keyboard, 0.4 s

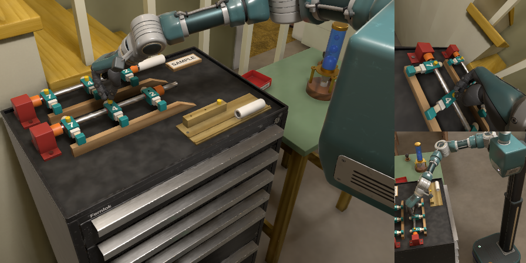R -217 564 823, -8 100 5, -93 -10 36, 0, tips 15 40 124, 24 54 126, 6 55 125, -10 40 66, -22 39 59. Base. Camera 651, 2 64 77, 100 -2 0

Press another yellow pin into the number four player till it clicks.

> d2 f7 s1 thumb 1 8 -3 index -2 -5 -2 middle 0 -3 -1 ring 0 0 -2 little 0 0 -1
